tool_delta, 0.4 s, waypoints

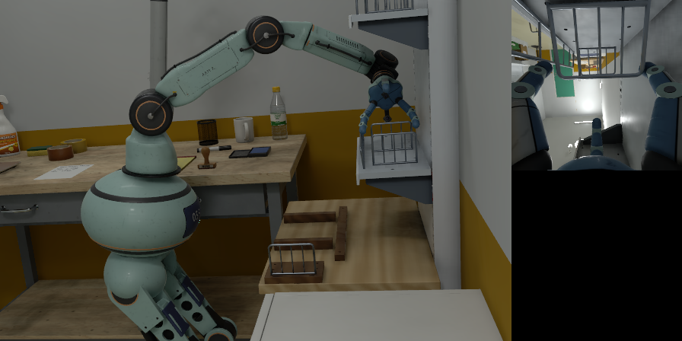R 313 254 1580, -12 40 -91, 80 -50 -33, 135, tips 0 -77 146, 64 37 147, -64 37 147. Base. Camera 1337, -2 23 97, 100 9 0

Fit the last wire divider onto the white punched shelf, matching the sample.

R481511468493490500499t500502501i500500500m500500500
